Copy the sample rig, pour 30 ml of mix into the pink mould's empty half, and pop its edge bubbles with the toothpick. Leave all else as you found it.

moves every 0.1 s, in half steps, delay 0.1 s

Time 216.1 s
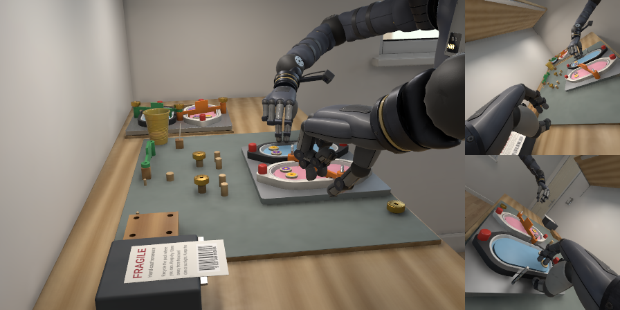C519 R527579502490592463476461411034t515522624i524571626m506571625r490540566l478539560e576525607 L528555381477591534551541425018t514470624i524437625m506437625r490460566l479461559e626510348

R500502494
R500500494
R502500493
R500500500t500501500
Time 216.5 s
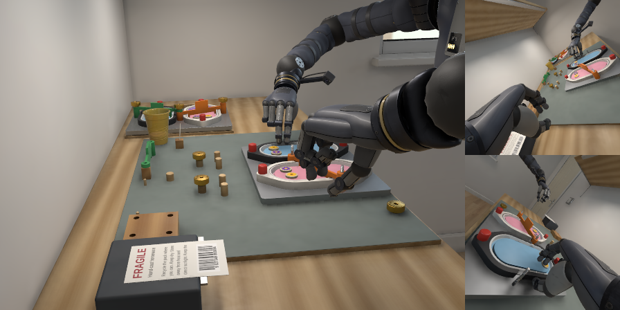C519 R527579501490592463476461411034t515522624i524571626m506571625r490540566l478539560e575525606 L528555381477591534551541425018t514470624i524437625m506437625r490460566l479461559e626510348

R499498508
R498484510
R500468506
R501458502e501476507
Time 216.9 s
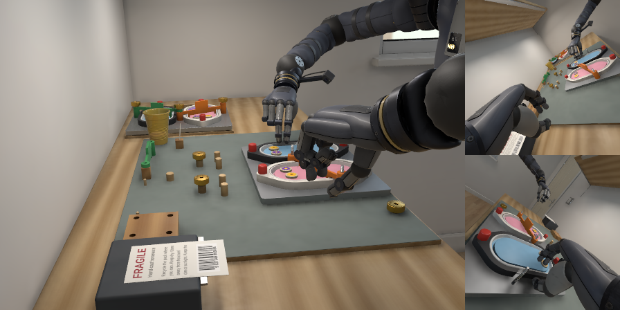C519 R527578501490592463476461411034t515522624i524571626m506571625r490540566l478539560e576525607 L528555381477591534551541425018t514470624i524437625m506437625r490460566l479461559e626510348

R500458500e500476506
R500472500e501486504
hold
hold
